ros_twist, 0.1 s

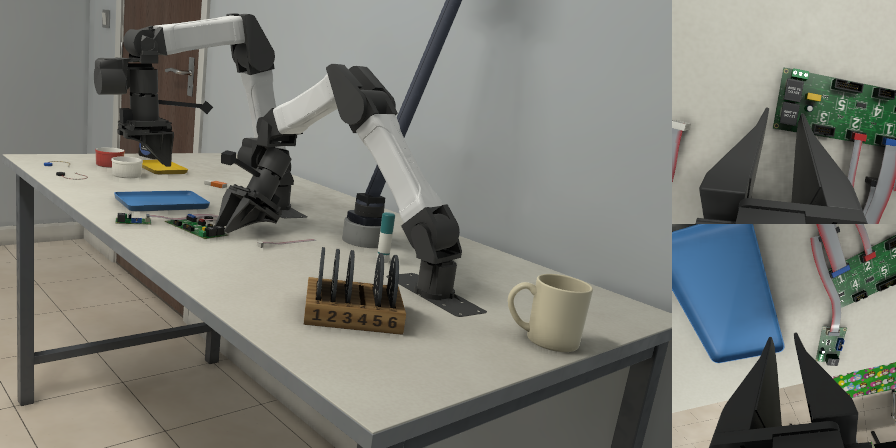R 349 -283 118, -7 1 -100, 0 100 1, 20. L 287 -95 22, 50 15 -85, 26 -96 -2, 29. Camera 826 1119 387, -54 -81 -25, -84 53 11

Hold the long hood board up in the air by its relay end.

right_twist: {linear: {x: 0.000, y: 0.000, z: 0.000}, angular: {x: 0.00, y: 0.00, z: 0.00}}
right_gripper: {position: 0.020}
left_twist: {linear: {x: -0.001, y: 0.000, z: -0.016}, angular: {x: 0.00, y: 0.00, z: 0.00}}
left_gripper: {position: 0.029}
